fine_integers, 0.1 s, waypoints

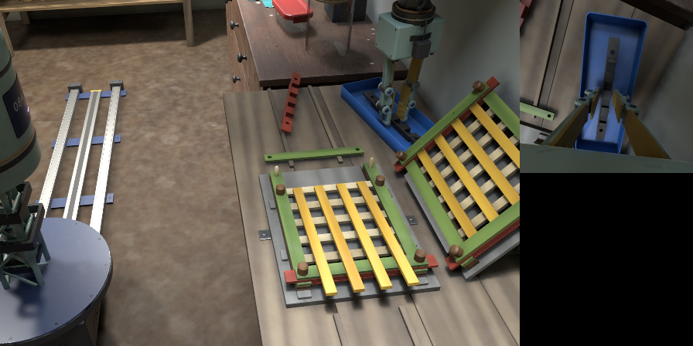R 1026 -112 21, 0 0 -100, 97 23 0, 35. Camera 563 -1142 706, 10 77 -63, 99 -13 -1
102596,-11194,2125,-19490,-24617,34,3476

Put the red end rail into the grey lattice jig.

102596,-11196,4125,-19518,-24645,14,3481
